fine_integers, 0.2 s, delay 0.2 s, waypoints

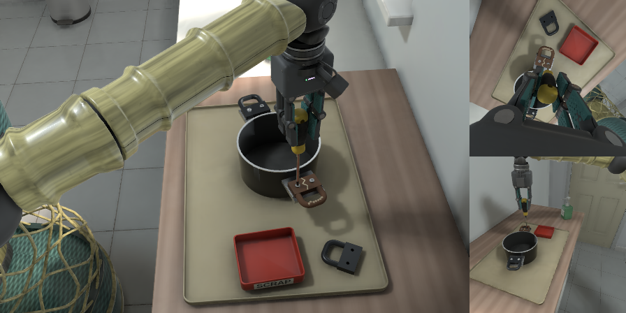R 832 -58 233, 1 -1 -100, -87 -49 0, 27. Camera 845 -688 836, -13 67 -73, 99 14 -5
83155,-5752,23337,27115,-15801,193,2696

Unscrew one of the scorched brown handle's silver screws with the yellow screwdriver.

83156,-5743,23937,24839,-19149,78,1748
